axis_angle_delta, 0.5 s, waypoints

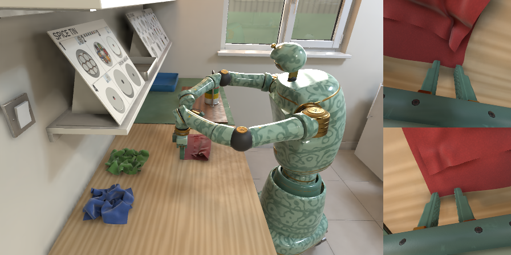R 649 -49 13, 0 0 -100, 5 100 0, 26. L 660 148 13, 0 -1 -100, 0 100 -1, 26. Base. Camera 615 1111 676, 0 -88 -47, -100 -1 2

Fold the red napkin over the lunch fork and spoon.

right position: 0.1 -0.2 0.3; rotation: 0.97 0.23 0.10 0.2; gripper: 2.6
left position: 0.1 0.1 0.3; rotation: -0.46 -0.39 0.80 0.4; gripper: 2.6
base: 0.0 0.0 0.0
